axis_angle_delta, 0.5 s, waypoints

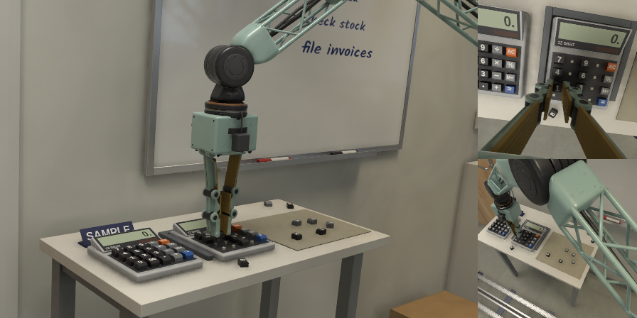R 931 -358 868, -1 1 -100, -100 -1 1, 19. Base. Camera 1763 560 1248, -68 -71 -19, -73 68 8

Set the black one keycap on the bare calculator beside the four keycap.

position: 0.4 -0.2 -1.0; rotation: -0.43 -0.69 -0.58 0.9; gripper: 0.0
